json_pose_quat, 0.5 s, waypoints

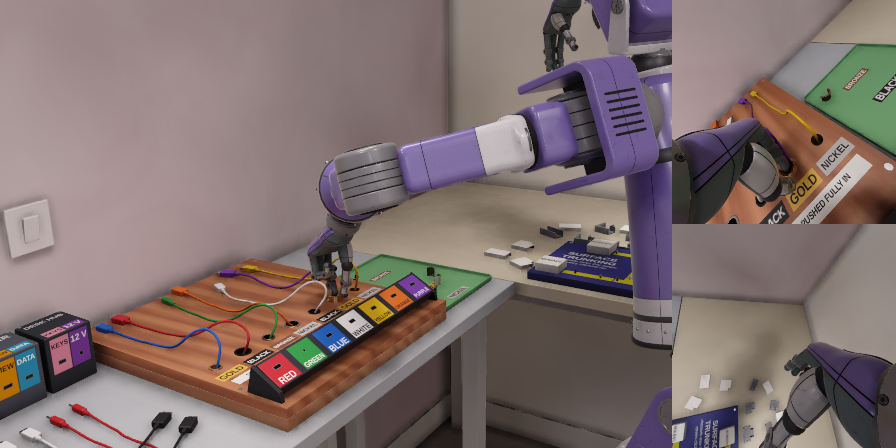R 562 -368 437, -44 18 -88, 83 -29 -47, 96, tips 15 -12 123, 21 106 124, 4 106 125, -13 107 122. L 468 346 66, -20 1 -98, -97 -15 19, 5, tips 15 -32 124, 16 -61 125, 6 -43 74, -10 -40 66. Base. Camera -763 1141 645, 80 -52 -29, -55 -83 -5
{"right": {"position": [0.562, -0.368, 0.437], "rotation": [0.206, -0.793, -0.557, 0.132], "gripper": 0.096, "thumb": [0.015, -0.012, 0.123], "index": [0.021, 0.106, 0.124], "middle": [0.004, 0.106, 0.125], "ring": [-0.013, 0.107, 0.122]}, "left": {"position": [0.468, 0.346, 0.066], "rotation": [0.061, 0.756, -0.647, -0.078], "gripper": 0.005, "thumb": [0.015, -0.032, 0.124], "index": [0.016, -0.061, 0.125], "middle": [0.006, -0.043, 0.074], "ring": [-0.010, -0.040, 0.066]}, "base": [0.000, 0.000, 0.000]}

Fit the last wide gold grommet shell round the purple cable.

{"left": {"position": [0.457, 0.345, 0.079], "ring": [-0.010, -0.040, 0.065]}}
